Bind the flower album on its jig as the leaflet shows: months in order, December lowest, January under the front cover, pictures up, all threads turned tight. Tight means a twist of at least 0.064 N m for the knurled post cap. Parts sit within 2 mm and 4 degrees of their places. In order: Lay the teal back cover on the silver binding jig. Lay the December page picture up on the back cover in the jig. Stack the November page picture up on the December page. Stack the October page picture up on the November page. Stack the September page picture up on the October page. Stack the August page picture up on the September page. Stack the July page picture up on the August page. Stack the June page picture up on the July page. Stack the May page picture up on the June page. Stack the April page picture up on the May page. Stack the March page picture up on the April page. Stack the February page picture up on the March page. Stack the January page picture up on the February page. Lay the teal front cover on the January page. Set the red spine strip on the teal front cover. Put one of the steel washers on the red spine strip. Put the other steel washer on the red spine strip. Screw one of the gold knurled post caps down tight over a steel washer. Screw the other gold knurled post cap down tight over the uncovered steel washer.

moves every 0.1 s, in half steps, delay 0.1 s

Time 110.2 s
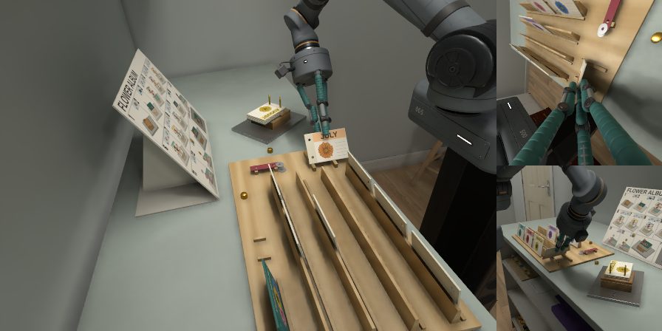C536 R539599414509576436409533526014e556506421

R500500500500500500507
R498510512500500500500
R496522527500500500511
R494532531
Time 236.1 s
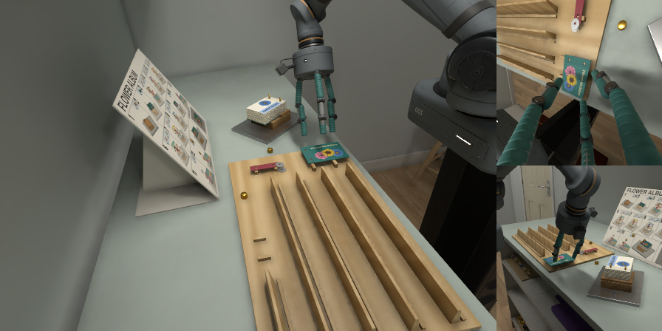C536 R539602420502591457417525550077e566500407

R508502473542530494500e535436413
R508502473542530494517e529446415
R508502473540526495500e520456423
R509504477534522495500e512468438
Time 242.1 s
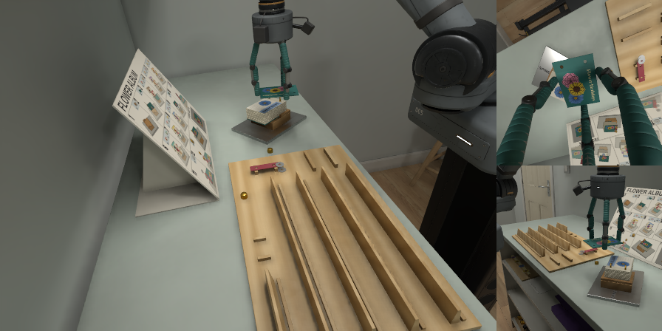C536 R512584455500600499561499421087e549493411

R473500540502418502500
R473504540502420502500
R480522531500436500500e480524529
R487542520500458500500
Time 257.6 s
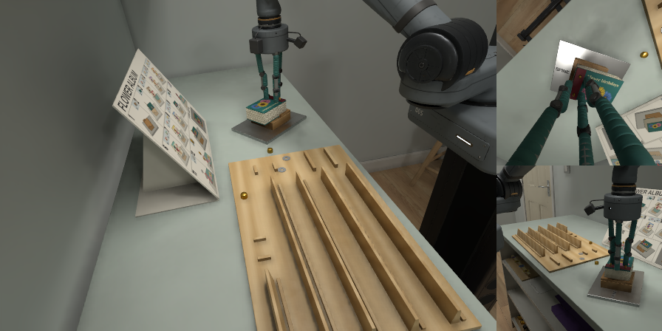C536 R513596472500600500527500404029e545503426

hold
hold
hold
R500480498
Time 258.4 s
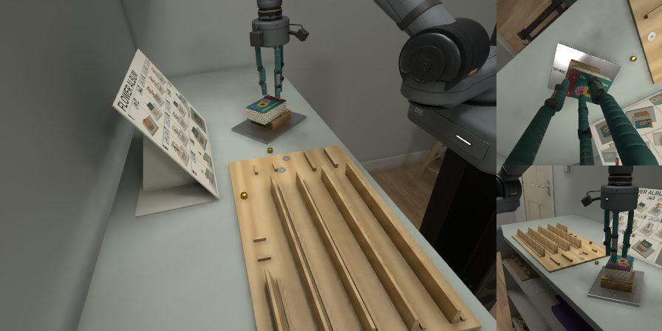C536 R513590465500600500532500405039e547499421

R506498382500476498497e527476414
R508500380500476498500e527474418
R508500380498476498500e530478421
R508500380498476498500
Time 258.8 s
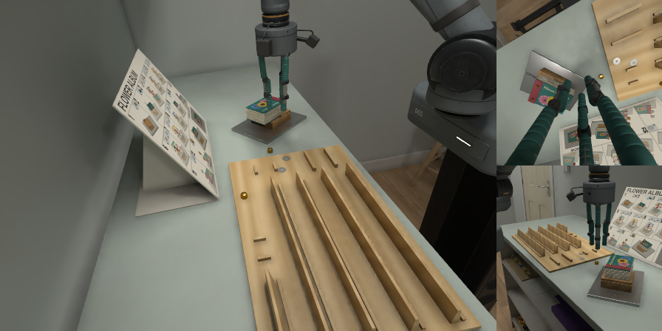C536 R514589436499600500550501413034e555491398

R509506384500476498496
R507530402500480498500
R505556429498486498500
R501566464498492500500
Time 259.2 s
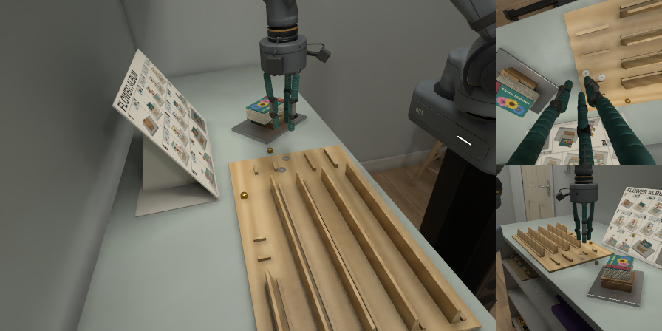C536 R515594416500600501562501421030e558489388

R500562488
R500546498
R500528502
R500512502
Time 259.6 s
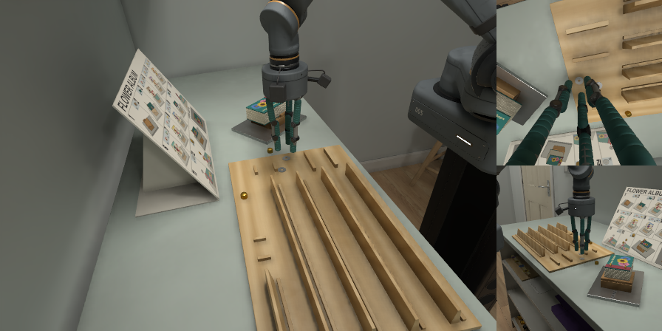C536 R515606413500600500563500423030e555494388

R500504500
hold
hold
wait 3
R500512500
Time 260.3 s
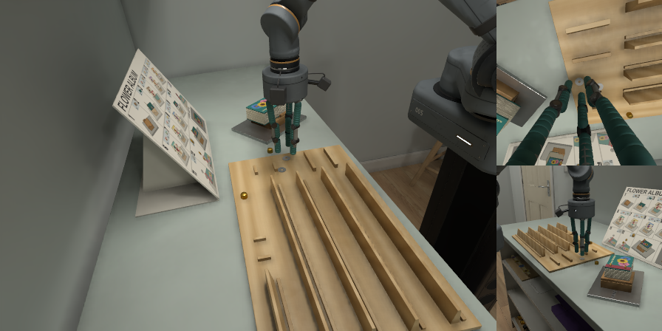C536 R516607414500600500563500423030e555495388

R498524500
R498524500
R498520500
R500516500
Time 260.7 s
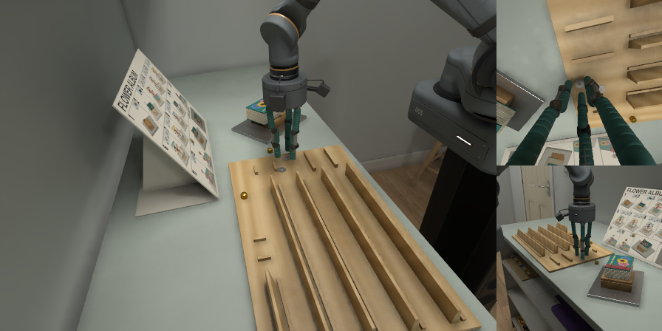C536 R515611414500600500563500423030e553497389

R502514500
R502508500
hold
R500504500500500498470
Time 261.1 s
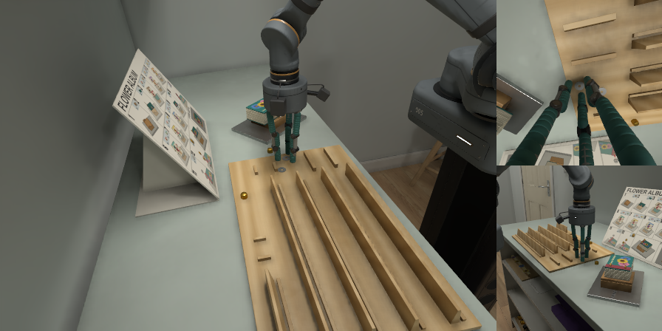C536 R515613414500600500563500423030e552498390

hold
R500504500500500500500
hold
hold
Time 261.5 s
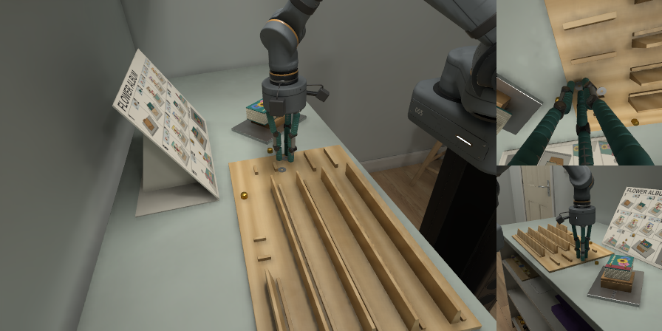C536 R515613414500600500563500423019e552498390

hold
R500502500
hold
hold
R500482500
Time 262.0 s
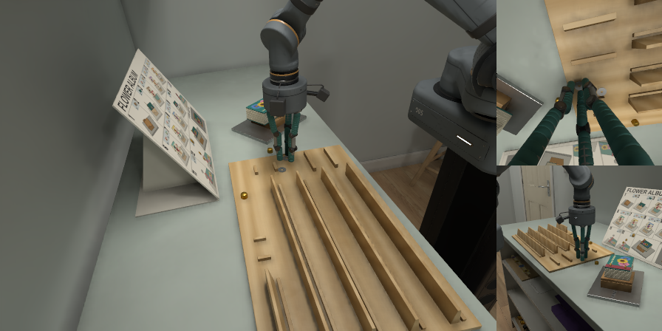C536 R515613414500600500563500423019e552498390

R500460500
R500432500
R501414506500502500500
R498410533500508500500
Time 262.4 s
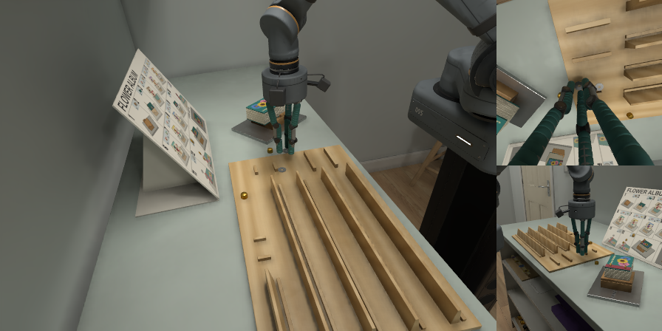C536 R515605414500600500563500423019e555494388

R494422561500514498500
R488450590498522498500e486502546
R486476609498526498500e474520564
R489490616500528500500
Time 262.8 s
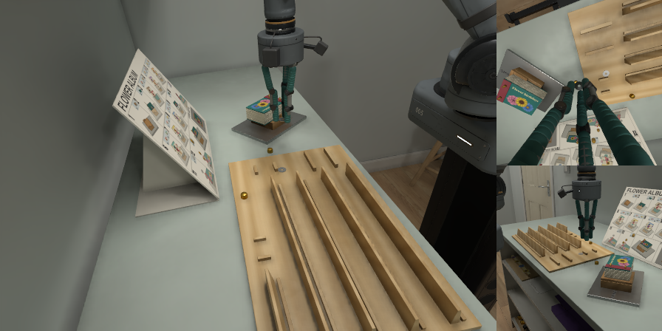C536 R514589425500600500555500417019e557489392

R490492618502528502500
R487490617502528502500
R487490615500526502500
R489492612500526502500
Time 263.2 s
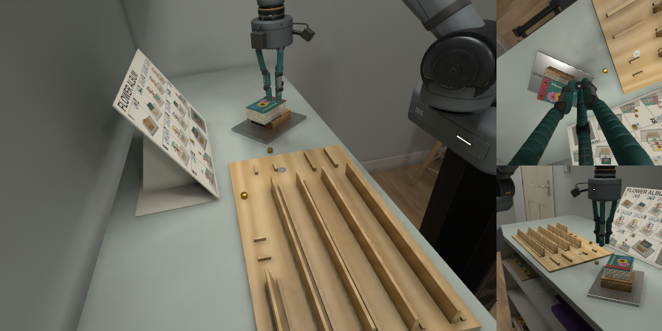C536 R512586451501600500537500407019e550494408

R490492604502524502500
R493494584502520502500
R494500559502514502500
R496510531
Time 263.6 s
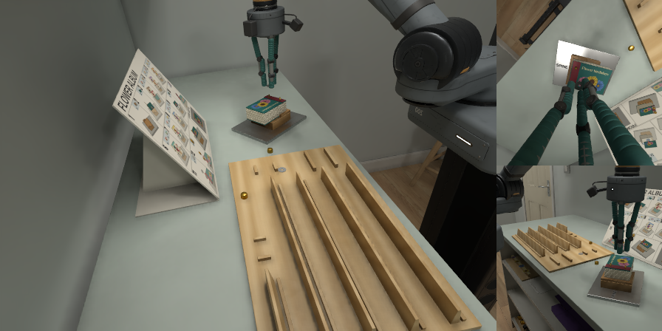C536 R510585473500600500520499402019e545499425

R497516510500502500500
R500512500
hold
hold
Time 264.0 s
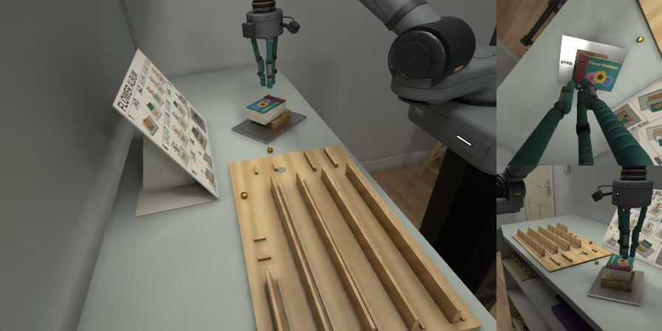C536 R510587477500600500516500401019e543501429

hold
hold
hold
hold
R498514500
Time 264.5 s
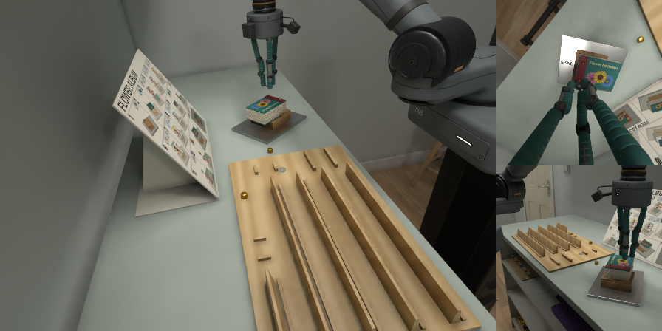C536 R510587477500600500516500401019e543501429

R498526500
R498530500
R498526500
R500520500
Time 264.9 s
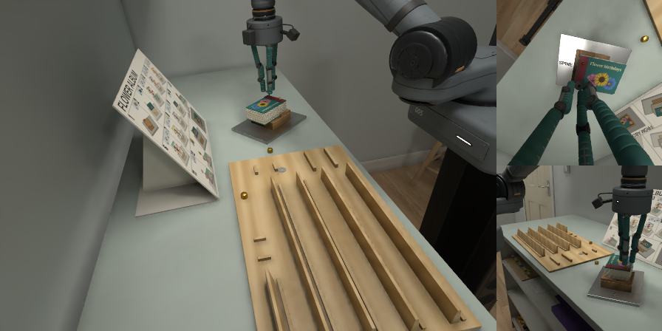C536 R509593477500600499517499401019e542504430

R500512502e502510498
R500510502e502510498
R500510500e501508496
hold
